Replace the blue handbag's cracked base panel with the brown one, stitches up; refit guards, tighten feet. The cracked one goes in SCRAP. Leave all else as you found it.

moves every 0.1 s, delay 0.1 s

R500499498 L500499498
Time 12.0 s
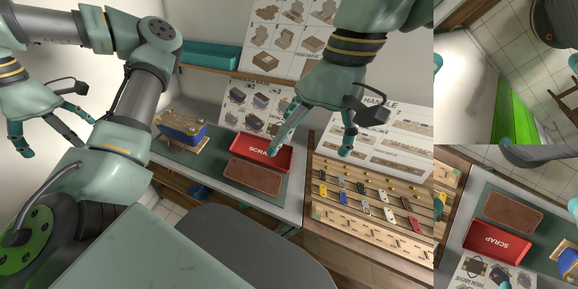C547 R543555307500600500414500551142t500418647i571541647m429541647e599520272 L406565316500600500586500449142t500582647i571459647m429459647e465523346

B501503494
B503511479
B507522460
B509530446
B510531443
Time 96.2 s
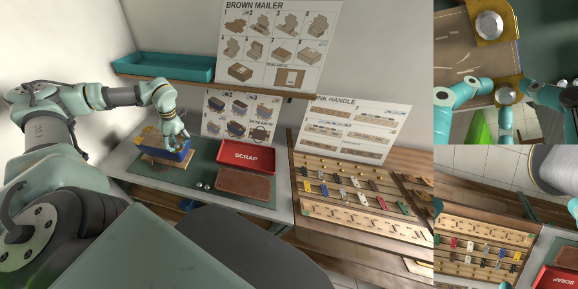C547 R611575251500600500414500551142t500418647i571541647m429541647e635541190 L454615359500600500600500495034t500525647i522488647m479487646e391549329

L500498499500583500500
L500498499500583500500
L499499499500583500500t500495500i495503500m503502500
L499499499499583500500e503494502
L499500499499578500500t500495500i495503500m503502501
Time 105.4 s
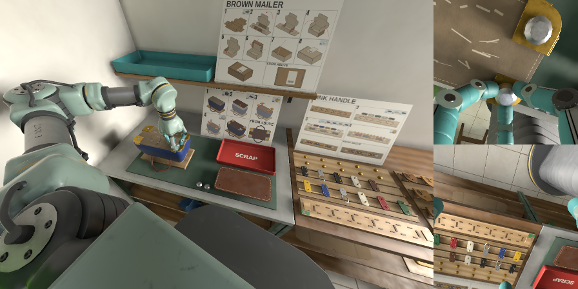C547 R611575251500600500414500551142t500418647i571541647m429541647e635541190 L454615359500600500573500568019t500518646i515491646m485491646e391549329

L500498500500416500500
L500498500500417500500
L500498499500417500500e501502501
L500498499500417500500
L500498499500417500500
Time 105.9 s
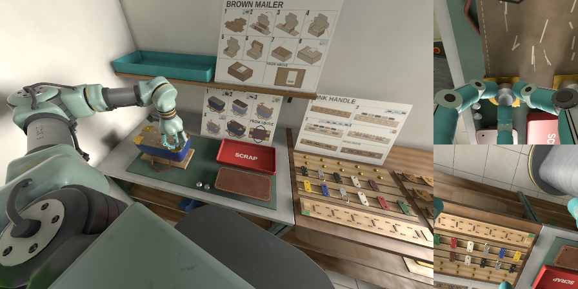C547 R611575251500600500414500551142t500418647i571541647m429541647e635541190 L454615360500600500469500595019t500517646i515490646m485490646e391551329

L499499499500417500500
L499499499500417500500
L499499499500417500500
L499498499500417500500e502502501
L499498499500422500500
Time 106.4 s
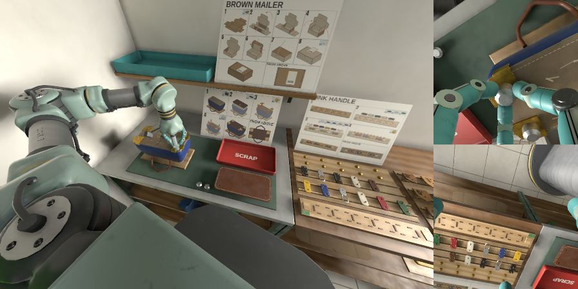C547 R611575251500600500414500551142t500418647i571541647m429541647e635541190 L454615360500600500401500514018t500517646i515491646m485491646e391552329

L499497499500444500500
L500496499
L500496499500488500500
Lt500492497i490506494m512506494
hold
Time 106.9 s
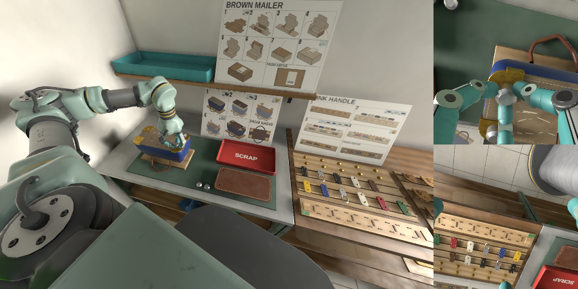C547 R611575251500600500414500551142t500418647i571541647m429541647e635541190 L454614360500600500411500455018t500517646i514491646m485491646e390553329

hold
L500490498500510500500
L501481497500522500500
L504477491500542500500
L507479485500559500500
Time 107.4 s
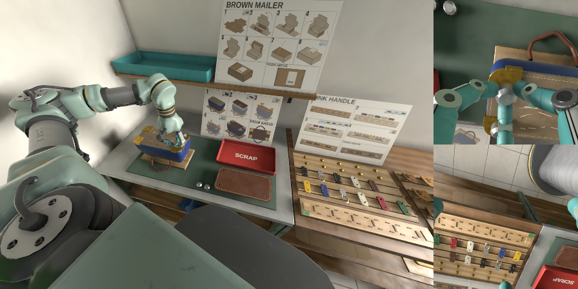C547 R611575251500600500414500551142t500418647i571541647m429541647e635541190 L455610359500600500404500472019t500518647i515491646m485491646e391552329

L510486479500571500500e504490502
L511492476500576500500t500490495i488507494m513507493
L512496474500577500500t500488495i486508493m515508492
L512498474500578500500t500487494i485509492m516509491
L513499473500578500500
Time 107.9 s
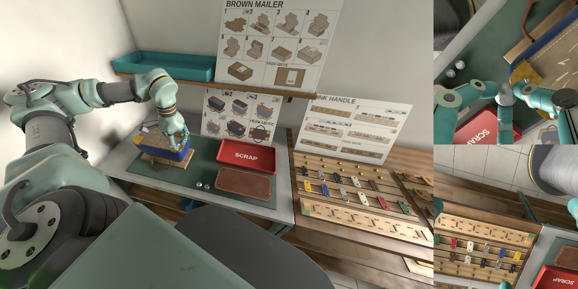C547 R611575251500600500414500551142t500418647i571541647m429541647e635541190 L458606351500600500417500556018t500517646i515491646m485491646e391549329

L513499474500578500500
L512500474500578500500
L512502474500578500500e509494507
L511505474500578500500e510494507
L511509476499578500500e510494508
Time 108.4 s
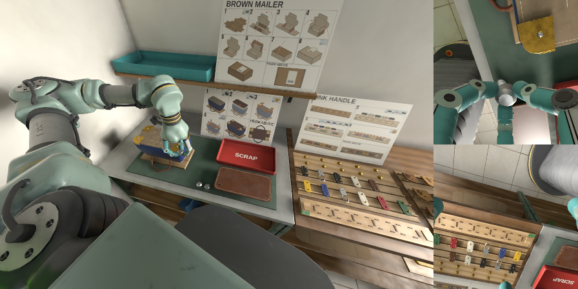C547 R611575251500600500414500551142t500418647i571541647m429541647e635541190 L464607340499600500520500598018t500517646i515491646m485491646e394547332

L509514479499578500500e508496507
L508519482499578499500
L506522486500578499500
L504525490500578499500
L502526494500578499500
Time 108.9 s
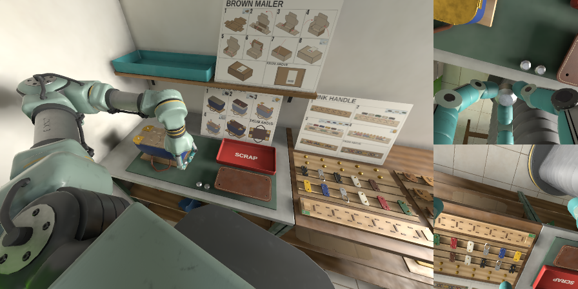C547 R611574251500600500414500551142t500418647i571541647m429541647e635540190 L467613334500600500591500541018t500517646i515491646m485491646e397546334

L500527497500578500500
L499527498500578500500e506502505
L499528499500578500500e508501506
L499529499500576499500e507501505
L500533499500571499500e509505507
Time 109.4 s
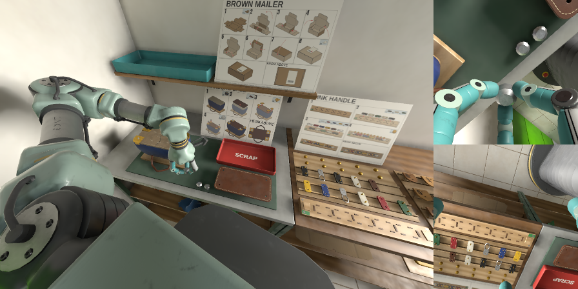C547 R611575251500600500414500551142t500418647i571541647m429541647e635541190 L467625333500600500580500440018t500517646i515491646m485491646e399548336

L500543499500551499500e512512509
L499553499500530500500e513522511
L499553499e512528508
L499544499
L499526499i485508492m517508491
